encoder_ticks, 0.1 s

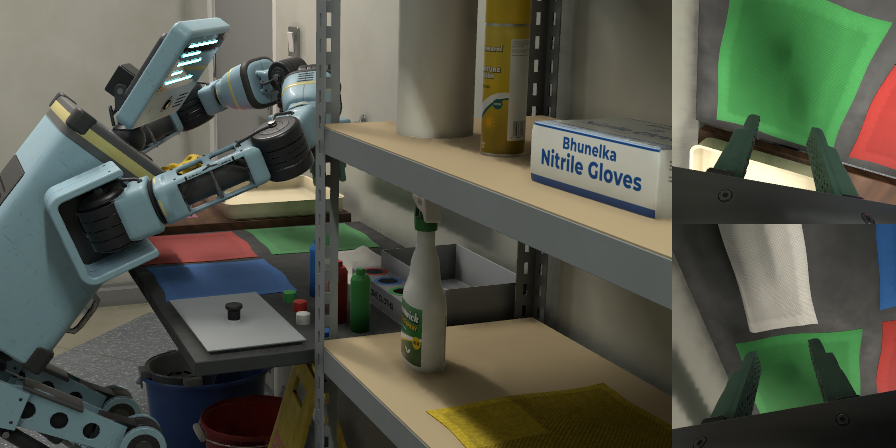R joints 151 16 -83 76 100 -103 152, 589 -64 175, 14 1 -99, -99 0 -14, 47. L joints 153 25 -87 81 -78 102 148, 591 132 173, 14 1 -99, -99 0 -14, 46. Torso joints 202. Base. Camera -170 -2134 576, 34 91 -22, 94 -35 1
3763,2230,1103,2912,3191,877,3775,47,3785,2335,1062,2974,1165,3210,3729,46,202,0,0,2048

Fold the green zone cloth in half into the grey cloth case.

3763,2232,1104,2913,3191,877,3775,47,3786,2333,1061,2972,1165,3211,3729,46,202,1,9,2047
